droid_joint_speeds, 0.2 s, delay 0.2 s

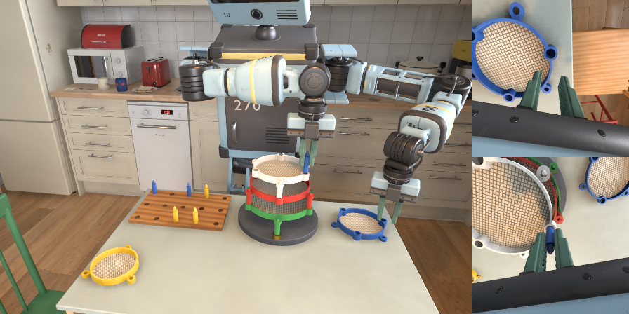R joints 109 -11 -85 70 -88 95 -99, 424 139 327, 1 0 -100, -1 100 0, 13. L joints 97 70 -101 112 81 -74 24, 401 375 161, 0 0 -100, 34 94 0, 26. Torso joints 488. Base. Camera 1178 65 673, -90 -13 -41, -14 99 0

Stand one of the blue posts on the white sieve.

[-0.05, -0.01, -0.04, -0.01, -0.03, -0.04, -0.01, 1.00, 0.00, 0.00, 0.00, 0.00, 0.00, 0.00, 0.00, 0.77, 0.000, 0.000, 0.000, 0.00]
